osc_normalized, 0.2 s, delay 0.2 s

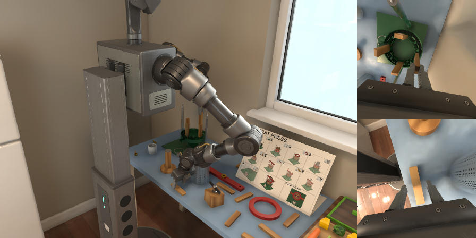R 156 -178 800, 5 37 -93, 99 -11 0, 50. L 604 98 994, 0 0 -100, 100 -3 0, 11. Base. Camera -642 -1034 1667, 62 67 -40, 74 -68 1

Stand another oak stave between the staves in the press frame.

[-0.003, 0.002, -0.050, 0.000, 0.000, 0.000, 0.10, 0.001, 0.000, -0.068, 0.000, 0.000, 0.000, 1.00, 0.000, 0.000, 0.000]
